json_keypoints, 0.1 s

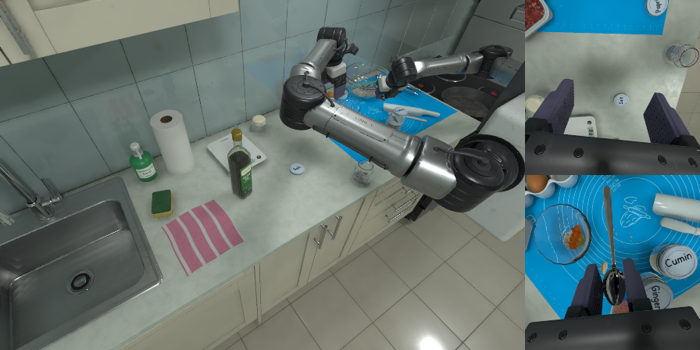R 554 -212 1089, 45 -24 -86, -47 -88 0, 27. L 571 83 1210, -4 -20 -98, -99 16 1, 85. Base. Camera -57 773 1756, 56 -36 -75, -54 -84 -1
{"right": {"points": [500.0, -182.9, 1192.3, 565.1, -191.2, 1089.1, 543.0, -232.8, 1089.2]}, "left": {"points": [575.0, 107.2, 1327.3, 518.8, 91.2, 1210.1, 622.3, 74.7, 1209.6]}, "base": [0.0, 0.0, 0.000]}

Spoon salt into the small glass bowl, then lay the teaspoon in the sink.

{"right": {"points": [487.4, -173.2, 1200.8, 551.8, -170.8, 1097.2, 538.0, -213.2, 1097.2]}, "left": {"points": [571.0, 127.9, 1313.9, 512.4, 98.8, 1201.2, 612.6, 80.8, 1199.7]}}
